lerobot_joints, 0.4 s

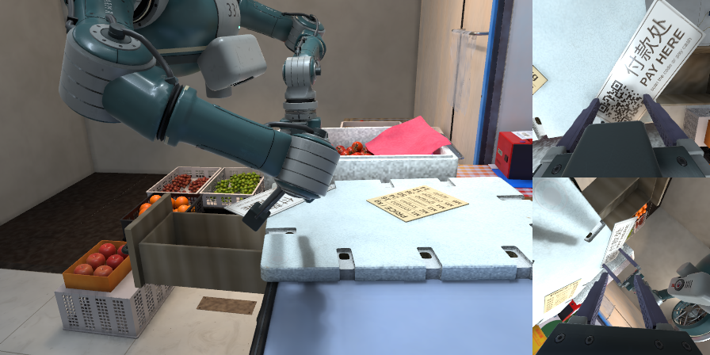R joints 43 60 -71 77 -36 78 118, 266 -155 1010, -22 90 -36, -67 13 73, 47. L joints 68 25 -103 111 62 -72 5, 250 43 917, 1 -9 -100, -100 -6 0, 80. Torso joints 675. Camera 375 -784 1237, -22 91 -34, 97 22 -5
{"right_j1.pos": 43.0, "right_j2.pos": 60.0, "right_j3.pos": -70.6, "right_j4.pos": 76.9, "right_j5.pos": -35.7, "right_j6.pos": 78.0, "right_j7.pos": 117.9, "right_grip.pos": 59, "left_j1.pos": 68.1, "left_j2.pos": 25.2, "left_j3.pos": -103.4, "left_j4.pos": 110.8, "left_j5.pos": 62.2, "left_j6.pos": -71.7, "left_j7.pos": 4.6, "left_grip.pos": 100, "t1.pos": 675.2}

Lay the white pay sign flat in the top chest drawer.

{"right_j1.pos": 27.2, "right_j2.pos": 62.0, "right_j3.pos": -69.6, "right_j4.pos": 77.3, "right_j5.pos": -20.7, "right_j6.pos": 73.8, "right_j7.pos": 110.4, "right_grip.pos": 47, "left_j1.pos": 67.6, "left_j2.pos": 25.2, "left_j3.pos": -104.2, "left_j4.pos": 110.7, "left_j5.pos": 61.2, "left_j6.pos": -71.6, "left_j7.pos": 4.8, "left_grip.pos": 100, "t1.pos": 674.7}
